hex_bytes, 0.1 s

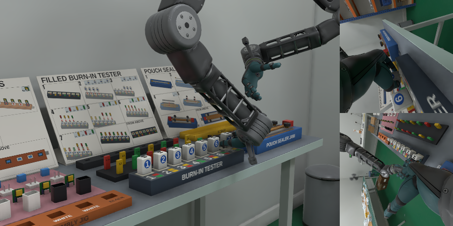R 302 135 1324, 42 -2 -91, -66 68 -32, 96, tips 15 -12 123, 21 106 124, 4 106 125, -13 107 122. L 178 338 1276, -64 39 66, -73 -6 -68, 13, tips 8 -30 122, 14 -71 125, 6 -45 63, -10 -44 55. Base. Camera 391, 0 18 98, 100 0 0

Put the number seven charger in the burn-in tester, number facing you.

8008008008008008000008008008008008008008008008008008008007CD8047FC800800800FE9800800800800800800800800800800800800800800800
